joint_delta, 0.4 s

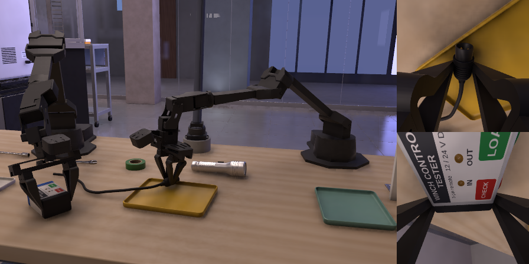R joints 18 28 89 15 48 -39, 541 -273 36, 20 27 -94, -75 67 3, 65. L joints 59 56 38 -1 81 11, 367 -44 27, 6 -7 -100, 75 67 -1, 23. Camera 1285 108 395, -97 -8 -25, -8 100 1

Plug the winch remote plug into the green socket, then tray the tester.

R475461492610574506495 L485350667547362431490
